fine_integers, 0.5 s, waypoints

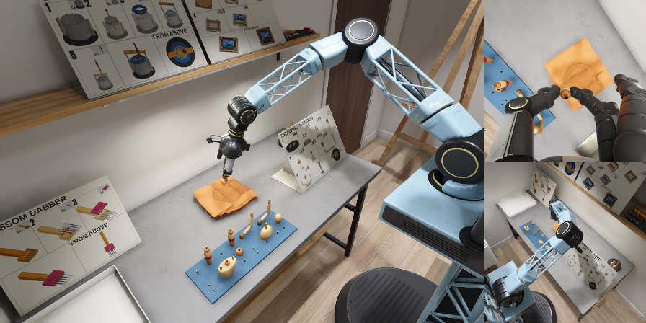R 710 432 214, 22 20 -95, 79 -62 5, 13, tips 0 -20 175, 30 96 176, 0 16 177, -30 98 175. Base. Camera -63 919 880, 66 -49 -57, -63 -78 -6
70951,43209,21375,-27139,-13360,-4451,1312,0,-2009,17522,3034,9593,17556,0,1633,17748,-3034,9785,17543,0,0,0

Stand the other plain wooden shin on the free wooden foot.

79685,25271,21293,-27611,-12668,-4376,0,0,-733,16983,3034,9555,17574,0,-558,16823,-3034,9747,17562,-18,1,1
